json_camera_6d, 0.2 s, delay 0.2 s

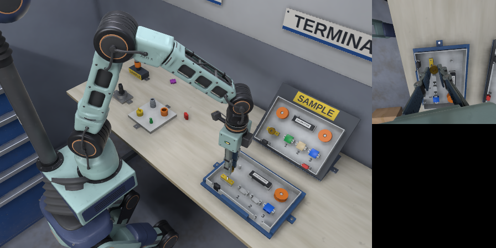R 147 136 1026, 1 72 69, 57 -57 59, 24. Base. Camera 905, -1 -72 -69
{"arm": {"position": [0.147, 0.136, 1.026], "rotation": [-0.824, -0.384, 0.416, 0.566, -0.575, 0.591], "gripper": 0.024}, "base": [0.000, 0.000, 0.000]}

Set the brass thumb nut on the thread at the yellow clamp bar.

{"arm": {"position": [0.144, 0.154, 1.031], "rotation": [-0.866, -0.338, 0.369, 0.500, -0.603, 0.622], "gripper": 0.001}, "base": [0.000, 0.000, 0.000]}
